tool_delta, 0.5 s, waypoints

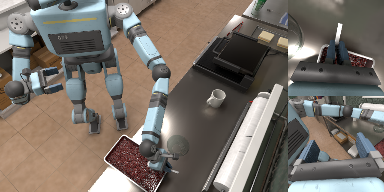R -398 646 585, 90 7 43, 43 5 -90, 94. L 110 956 276, 56 78 -26, -42 -1 -91, 9. Camera 1023, 0 80 60, 100 0 0

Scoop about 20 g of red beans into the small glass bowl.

R500500500 L468499487501491500491
